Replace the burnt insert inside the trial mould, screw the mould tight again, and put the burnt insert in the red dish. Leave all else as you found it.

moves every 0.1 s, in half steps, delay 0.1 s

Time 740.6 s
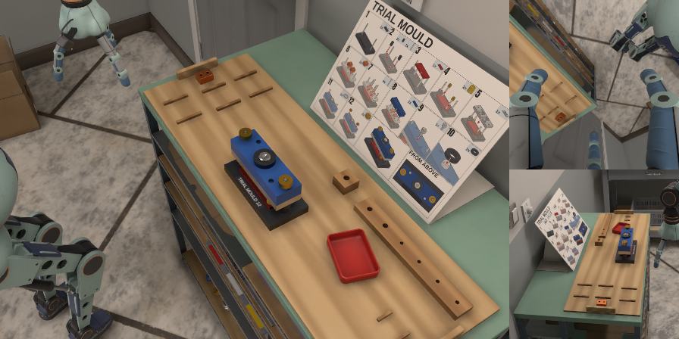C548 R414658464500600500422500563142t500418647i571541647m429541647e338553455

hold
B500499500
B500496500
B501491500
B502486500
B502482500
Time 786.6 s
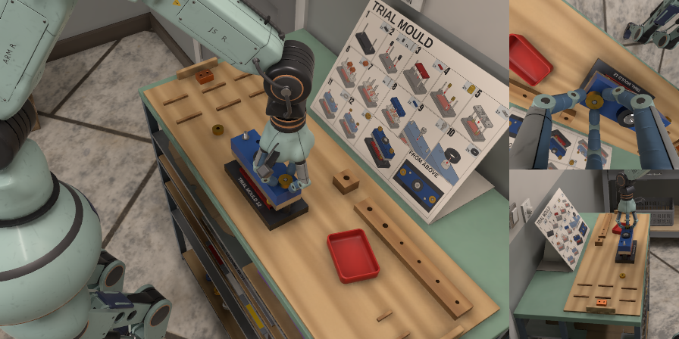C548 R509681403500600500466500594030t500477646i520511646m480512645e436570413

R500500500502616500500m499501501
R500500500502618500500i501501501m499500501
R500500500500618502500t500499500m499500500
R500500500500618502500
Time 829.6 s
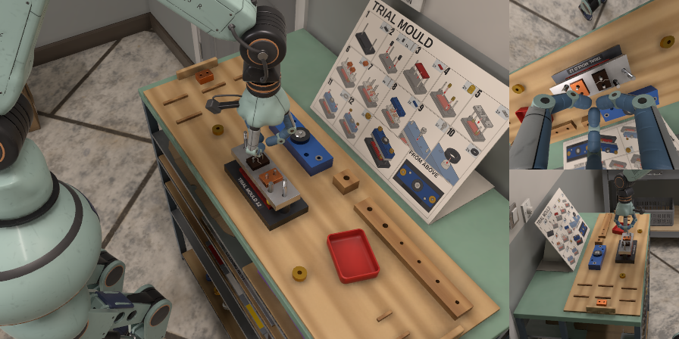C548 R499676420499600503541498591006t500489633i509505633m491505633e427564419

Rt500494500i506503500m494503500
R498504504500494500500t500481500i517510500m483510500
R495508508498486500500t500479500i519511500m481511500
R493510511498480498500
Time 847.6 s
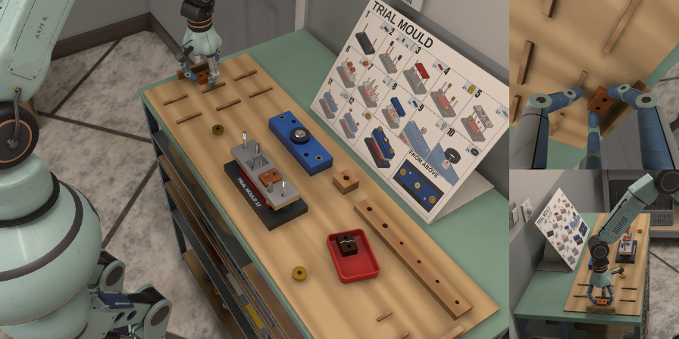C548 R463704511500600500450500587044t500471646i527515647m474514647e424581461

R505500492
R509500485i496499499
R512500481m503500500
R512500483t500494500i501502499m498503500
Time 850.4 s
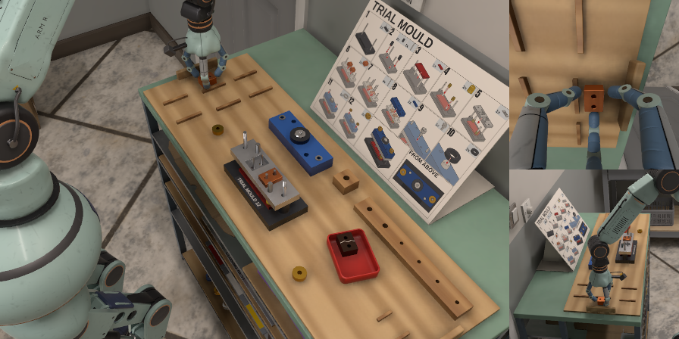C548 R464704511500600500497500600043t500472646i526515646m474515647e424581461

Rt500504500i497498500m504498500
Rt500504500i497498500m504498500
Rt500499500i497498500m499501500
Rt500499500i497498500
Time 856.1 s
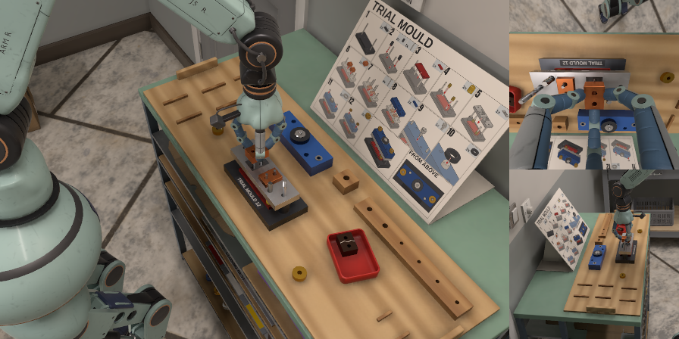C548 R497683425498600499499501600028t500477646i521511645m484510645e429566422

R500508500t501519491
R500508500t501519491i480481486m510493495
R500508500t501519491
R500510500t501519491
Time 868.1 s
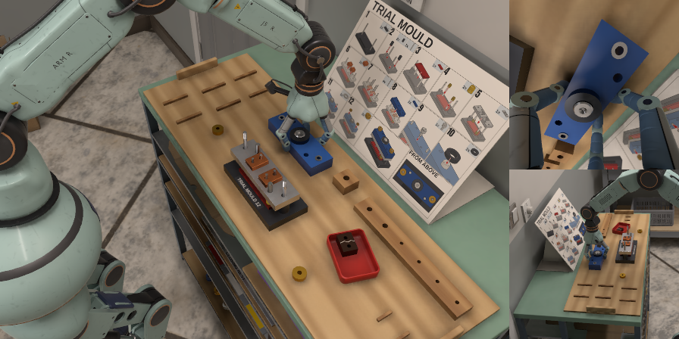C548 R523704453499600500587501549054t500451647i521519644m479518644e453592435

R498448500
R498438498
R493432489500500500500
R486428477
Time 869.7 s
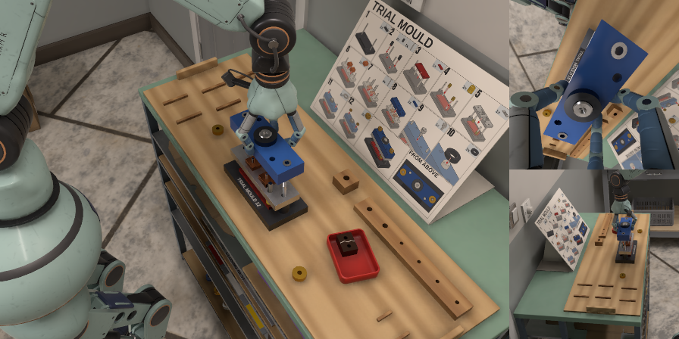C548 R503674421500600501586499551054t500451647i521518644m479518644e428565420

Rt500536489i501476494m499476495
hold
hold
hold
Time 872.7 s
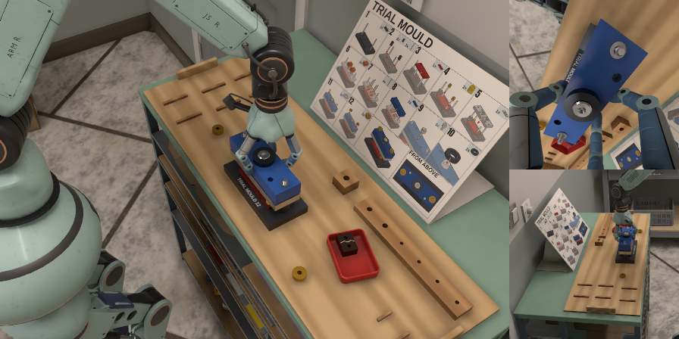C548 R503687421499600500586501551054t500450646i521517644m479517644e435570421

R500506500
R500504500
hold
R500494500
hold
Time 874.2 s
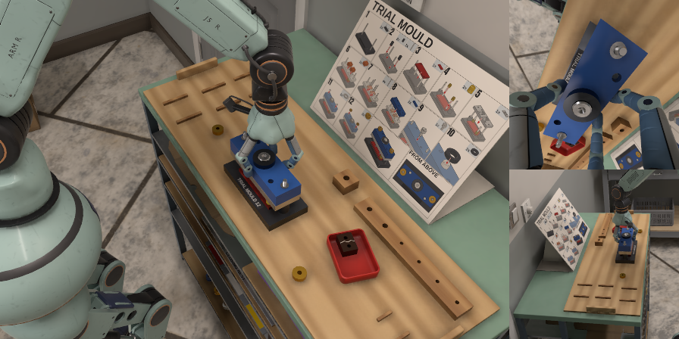C548 R503688421500600500586500551059t500447646i522520644m478519644e435570421

Rt500495500i526509501m474509501
Rt500503500i513504501m487504501
Rt500508500i503500500m497500500
Rt500507500i498498501
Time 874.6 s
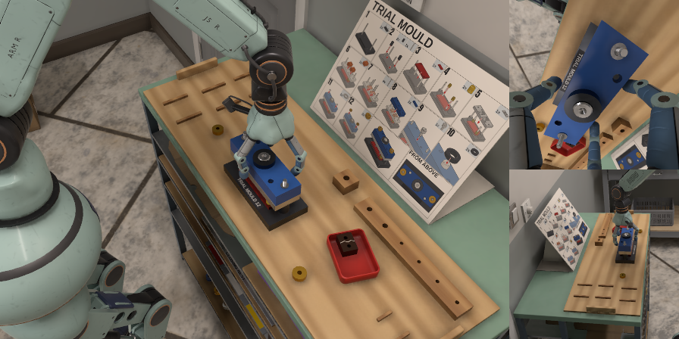C548 R502688421500600500586501551097t500442647i548528646m452528646e435570421

hold
hold
hold
R498500498
R496500498
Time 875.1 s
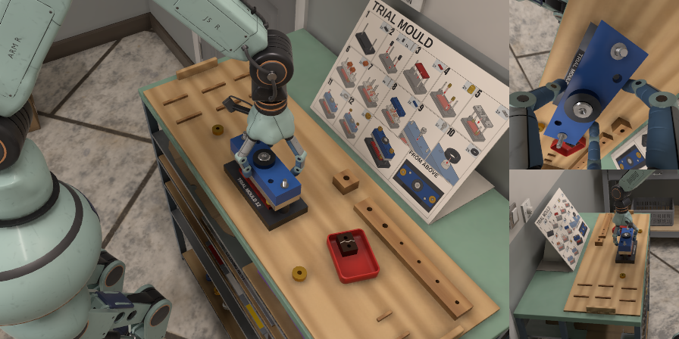C548 R502688421500600500586501551091t500447647i546526647m453527646e435570421

R496500498
R496500498
R496500498
R496500498t500498500i502501500m499500500
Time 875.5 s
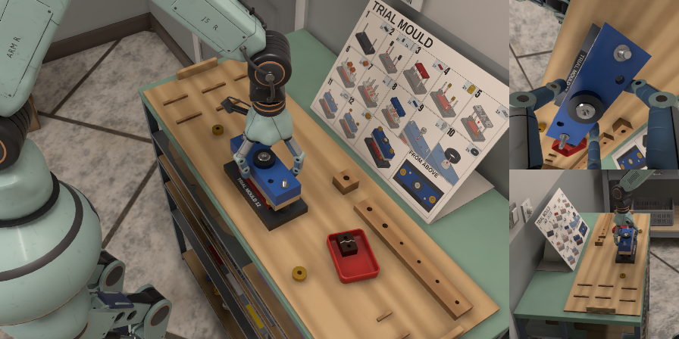C548 R501688420500600500586501551091t500447647i546526647m453527646e434569421

hold
hold
hold
R500476500
R500454500t500506500i496497500m506497500
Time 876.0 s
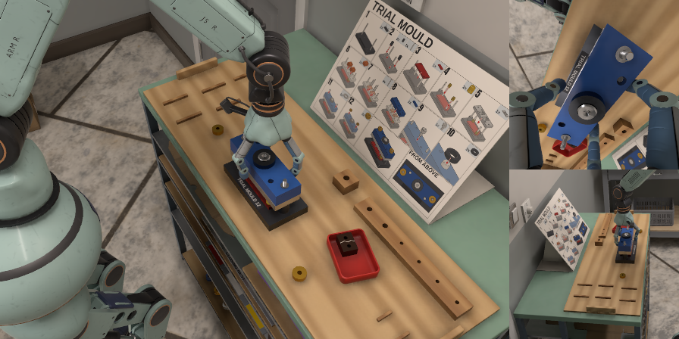C548 R501688420499600500586501551094t500445647i547528647m453527646e433568421

R496444504500494500500t500512500i490494500m511494500
R491448511500486500500t500512500i490494500m511494500
R477458534500466500500t500512500i490494500m510494500
R461472559500448500500t500512500i489494500m510494500
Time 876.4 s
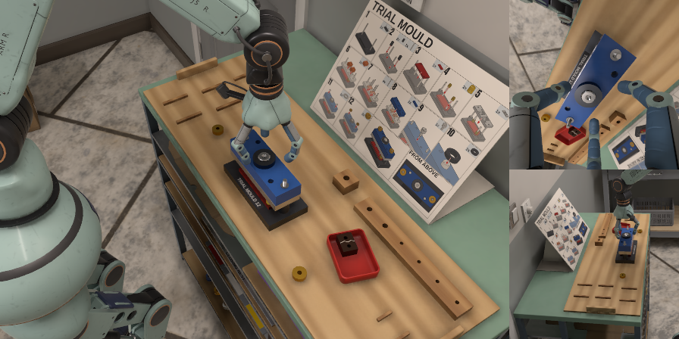C548 R500676422500600500582500557071t500457647i538522647m463522646e426564421

R447488580500434500500t500511500i489494500m510494500
R440500587500428500500t500506499i491495498m508495499
R440512589500426502500t500503500i496498500m503498500
R440522589500426502500t500508498i491494497m508495498
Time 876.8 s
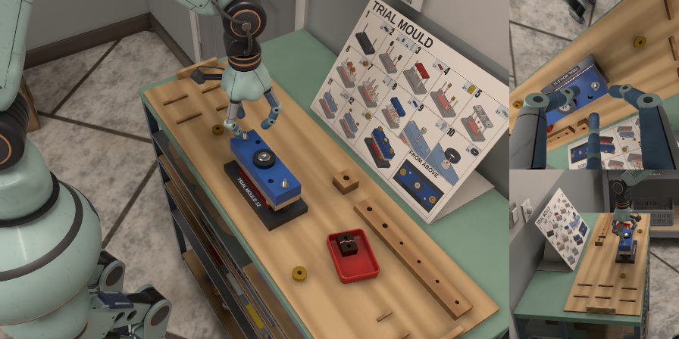C548 R488674440501600499544500590047t500468646i527516646m473515646e417561426

R442534585502426502500t500516494i481489492m518490492
R447546580502426502500t500499501i501501501m499501501
R454562568502428500500
R463574553502432500500t500491503i511506504
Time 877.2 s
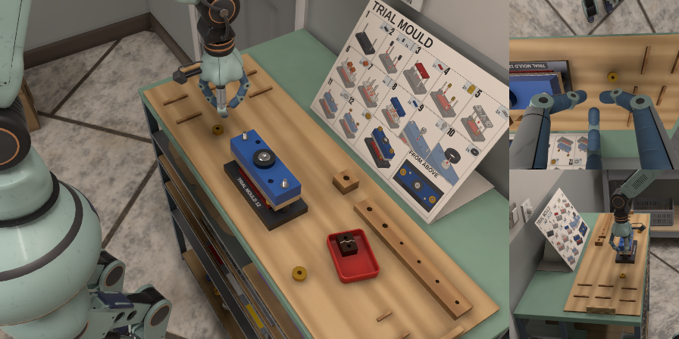C548 R476683458500600499489501599030t500475645i518511644m481511644e417563432

R477568532500450500500
R491554515500470500500
R498528504502486500500
R498510500
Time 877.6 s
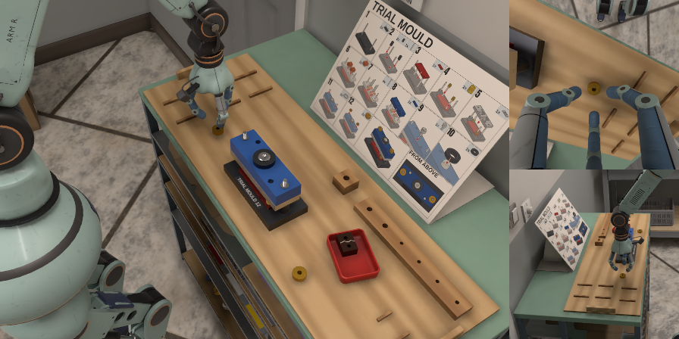C548 R472696464500600499457501590045t500470646i526515646m474515647e422567438

hold
R500500500
hold
hold
hold
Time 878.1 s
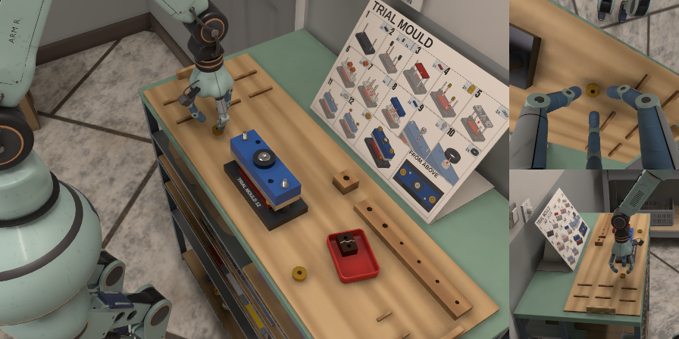C548 R472696464500600500457500590045t500470646i526515646m474515647e422567438

R502514500
R506526501
R506530501
R502530500
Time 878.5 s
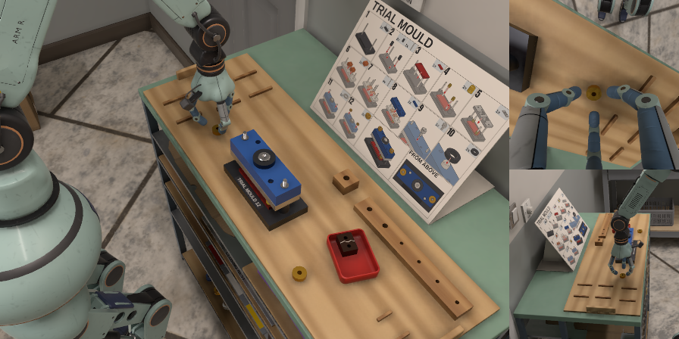C548 R473701464500600500457500590045t500470646i526515646m474515647e425569439

R500526500
R500520500
R500512500
hold
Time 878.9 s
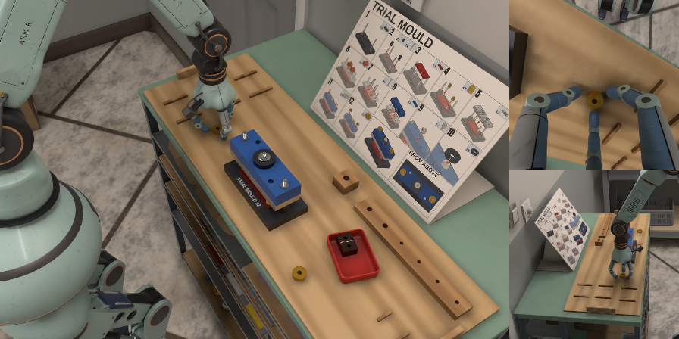C548 R473705464500600500457500590045t500470646i526515646m474515647e428571441

hold
Rt500504500i496498500m505497500
hold
Rt500504500i496498500
Rt500504500i496498500m505497500
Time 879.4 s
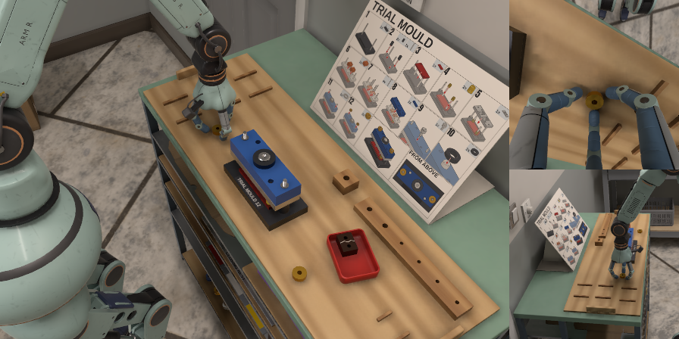C548 R473705464500600500457500590037t500473646i523513646m478513647e428571441

Rt500504500i496498500m505497500
Rt500504500i496498500m505497500
Rt500504500i496497500m505497500
Rt500504500i496497500m505497500
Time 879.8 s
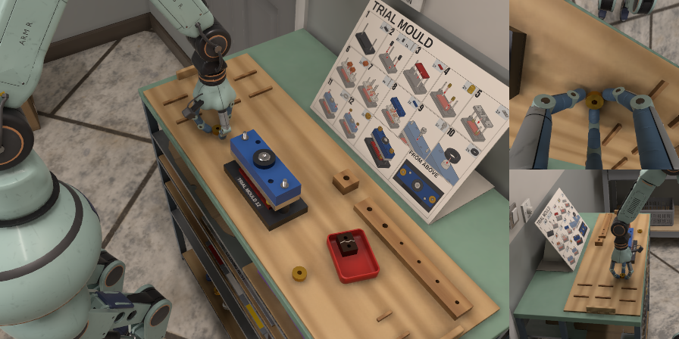C548 R473705464500600500457500590027t500478646i519511647m483510647e428571441

Rt500504500i498499500m501500499
Rt500501499i497499498m503498498
Rt500504498i493496497m508496496
Rt500507496i489494494m512493494
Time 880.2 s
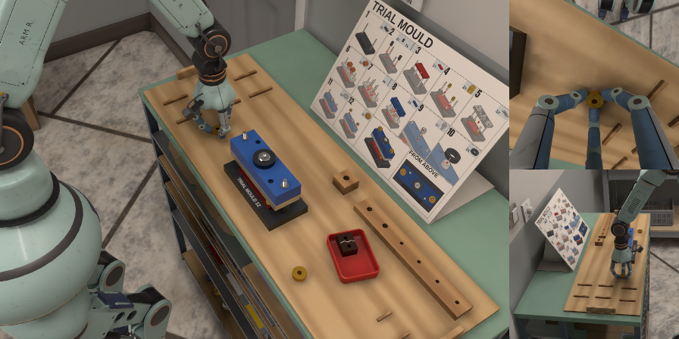C548 R473705464500600500457500590024t500480646i518510647m484509647e428571441

Rt500508497i489493495m512493494
Rt500508497i489494495
hold
hold
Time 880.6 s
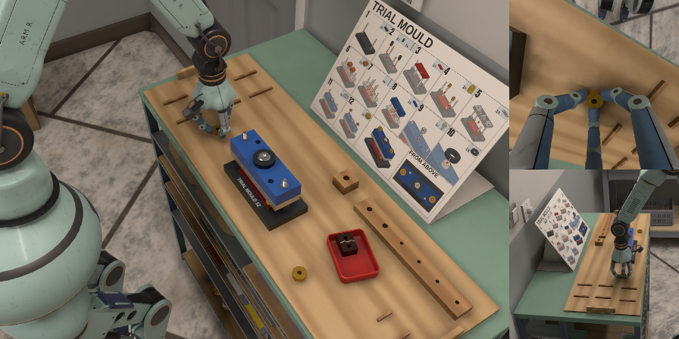C548 R473706464500600500457500590022t500480646i517509646m485508646e428571441

R500480500m511494495
R500458500500498500500
R500450496500492500500
R505452490500482500500
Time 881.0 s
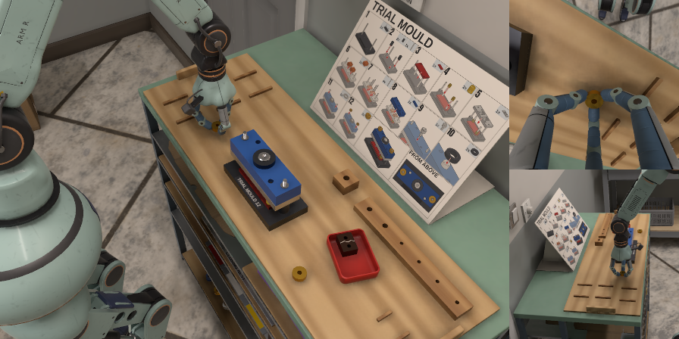C548 R473700464500600500455500589022t500480646i517509646m485508647e424568438

R516450473500460500500
R528444456500440502500
R535442443500426502500
R538442437498420500500
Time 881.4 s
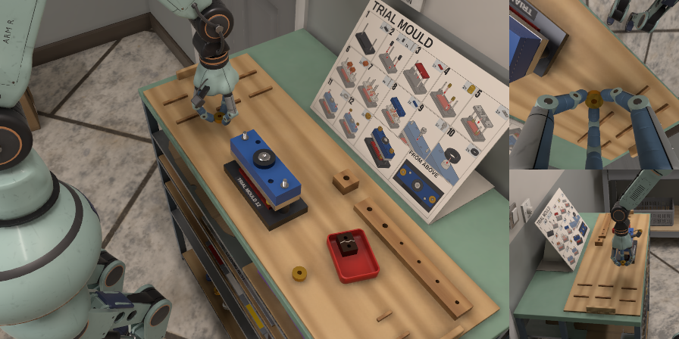C548 R477688457500600500428500569022t500480646i517510646m485508647e420563431

R538446435498422498500
R537450439498428500500
R528462452498446500500
R519474470500466500500
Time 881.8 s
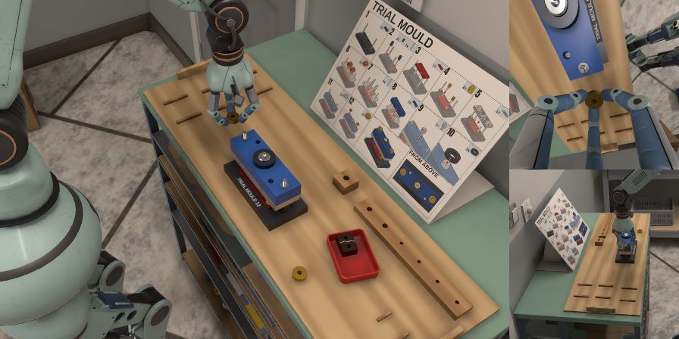C548 R485677443500600500402500520022t500480646i517509646m485508647e417561426

R509488485500484500500
R505496494
R502500500498500500500
R500500500
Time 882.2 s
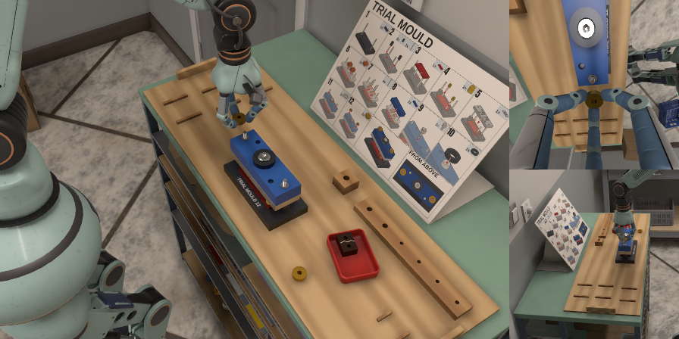C548 R487674440500600500400500510022t500480646i517510646m485508647e417561425

hold
hold
hold
R502500498
R502502496
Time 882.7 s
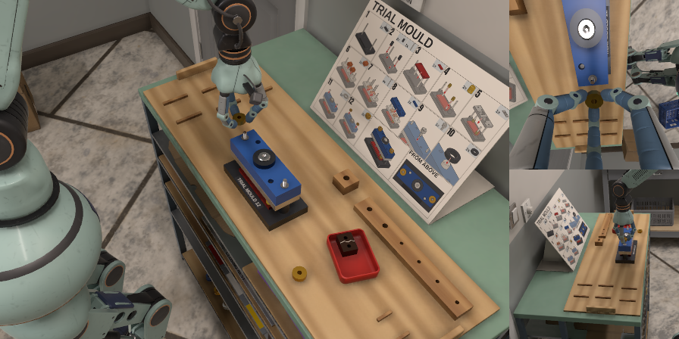C548 R487674440500600500400500510022t500480646i517510646m485508647e417561425

R505502494
R505502492
R505502490
R505504492
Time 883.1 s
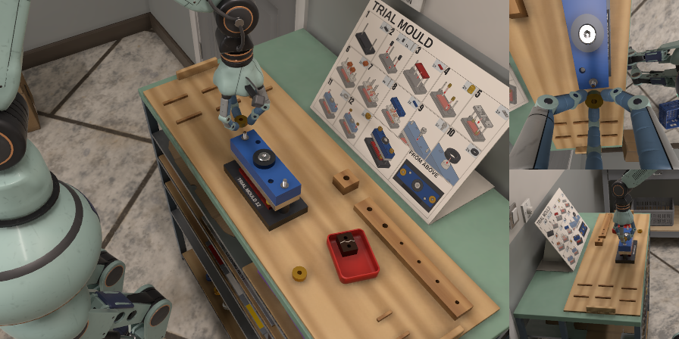C548 R488675438500600500400500510022t500480646i517510646m485508647e418561425

R505504492
R505502492
R505502492
R505502492
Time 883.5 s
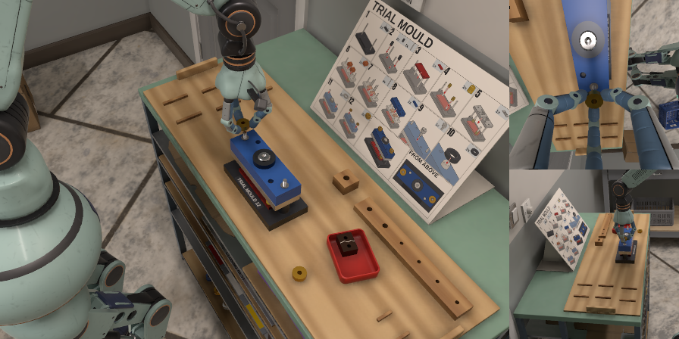C548 R489676437500600500400500510022t500480646i517510646m485508647e419561425

R503504494
R500508498
R500512500
R500512500
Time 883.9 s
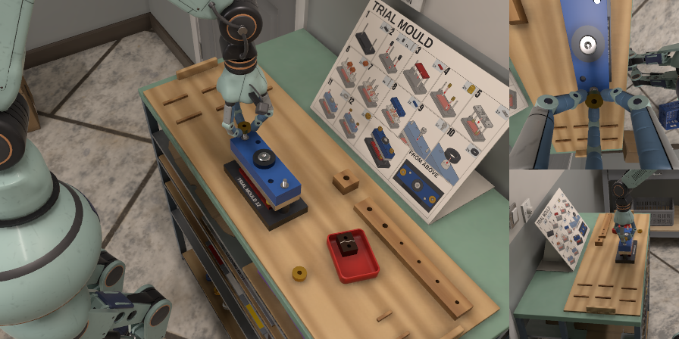C548 R489677436500600500400500510022t500480646i517510646m485508647e420562425

R500510500
R500510500
R500510500
R500510500
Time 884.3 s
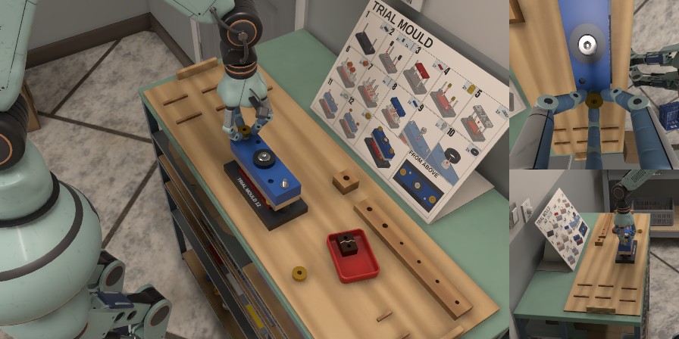C548 R489680436500600500400500510022t500480646i517509646m485508647e422563425

R500508500
hold
R500500500t500508496m511495495
hold
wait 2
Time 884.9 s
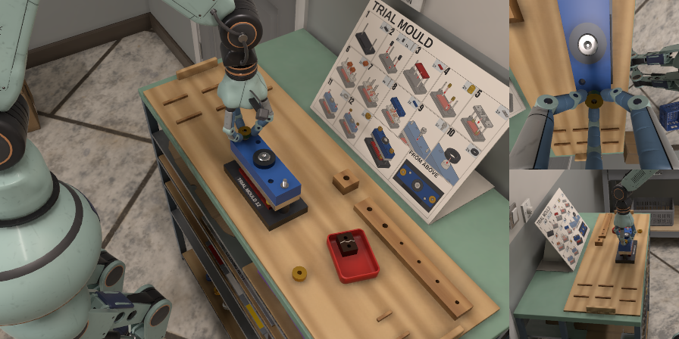C548 R489680436500600500400500510022t500480646i517510646m485508647e422563425

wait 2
R500500500502550500500
R500500500502600500500
R500500500500618500500
R500500500500616500500
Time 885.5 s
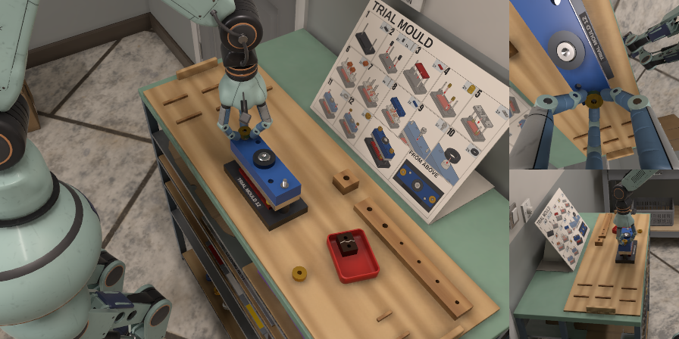C548 R490680436500600500422500563022t500480646i517509646m485509647e422563425

R498500500500620500500
R498500500500620500500
R498500500500620502500
R496500500500618502500
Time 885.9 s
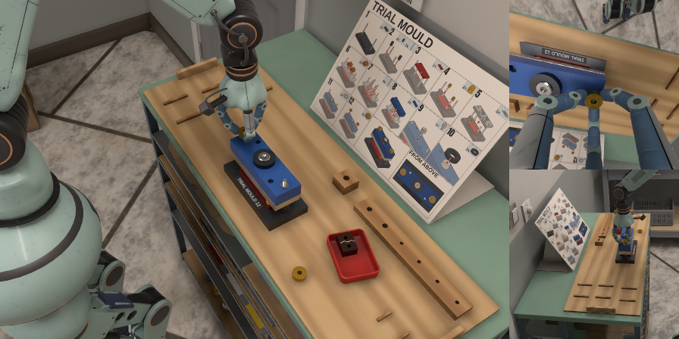C548 R490680436500600500500500600022t500480646i517509646m485508647e422563425

R496500500500618500500
R496500500502620500500
R496500502502620500500
R496500502500618500500
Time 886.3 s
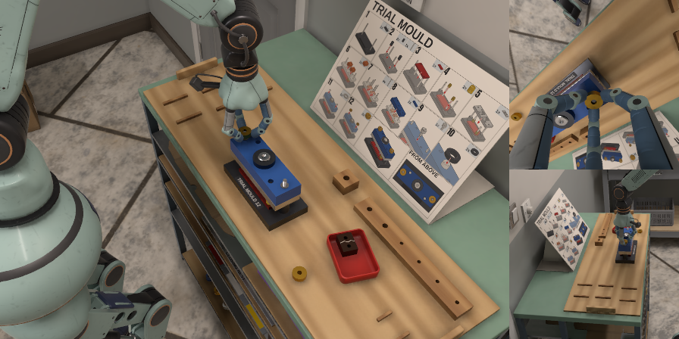C548 R490680435500600500578500562022t500480646i516510646m484509647e422563425

R496500502500620502500
R498500504502620502500
R498500504502620500500
R498500504500618500500
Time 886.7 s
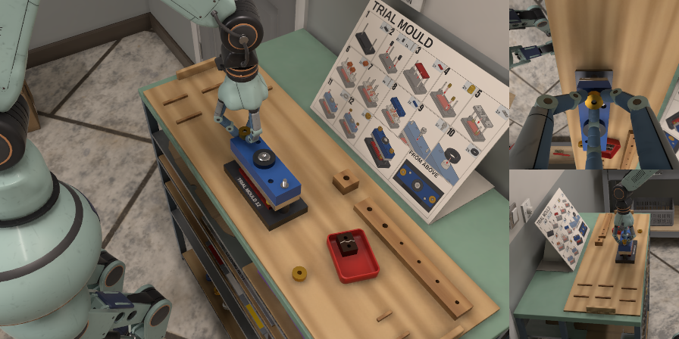C548 R490680435500600500599500489022t500481645i516510646m484509647e422563425

R498500504500618500500
R500500504502618500500
R500500504502618500500
R500500504500618500500
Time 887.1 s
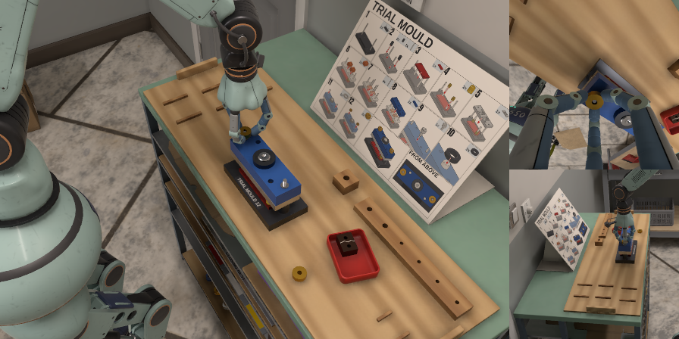C548 R489680435500600500544500410022t500481645i517510646m484510647e422563425

R500500504500618500500t500507498m512492494
R500500504500620500500
R502500502500618500500
R502500502500618498500
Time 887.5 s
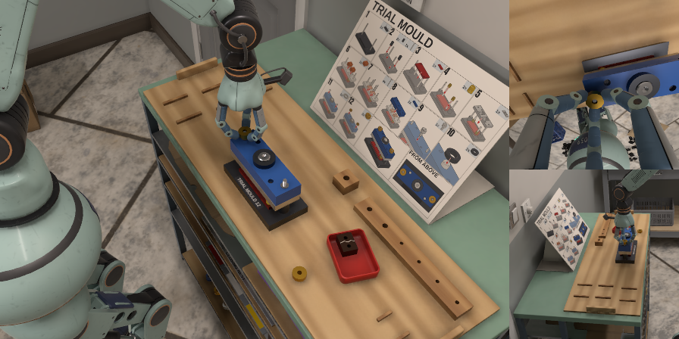C548 R489680436499600500457499410022t500481646i517510646m485509647e422563425

R502500502500618498500
R502502502502612500500t500505498i491495496m508495496
R502502500502570500500t500502499i497498499m503498499
R500500500500516500500t500499500i501501500m499501500
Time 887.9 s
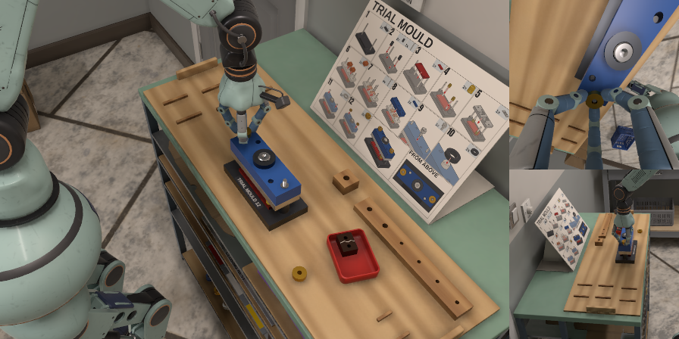C548 R489680436500600500408500462022t500481646i518510647m485509647e422563425

R500500500498452500500t500497500i503502500m497501500
R500502500498404500500t500495500i504502500m496502500
R502502500500386500500t500496500
R500500500500384500500t500499500i502501500
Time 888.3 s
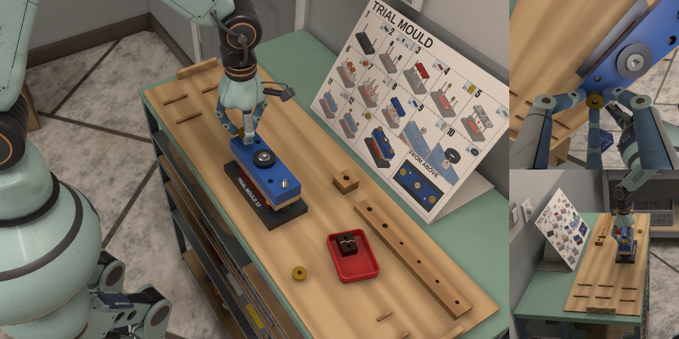C548 R489680436500600500443500418031t500476646i522512647m481511647e422563425

R500500500500380500500t500499500i500501500m497502500
R500500500500382500500
R500500500500382500500
R500500500500382500500
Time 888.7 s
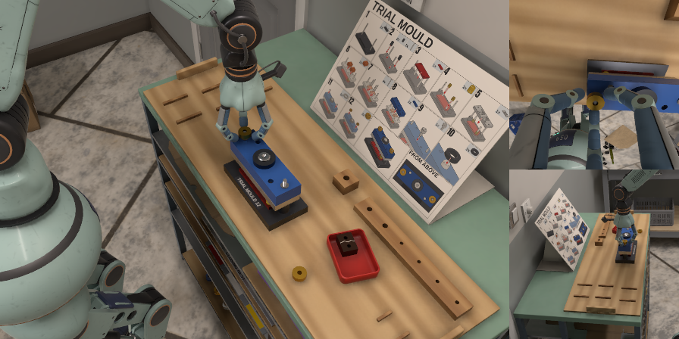C548 R489680436500600500528500404034t500475646i522513647m479513647e422563425

R500500500500382500500
R500500500500380500500
R500500500500380500500
R500500500500382500500
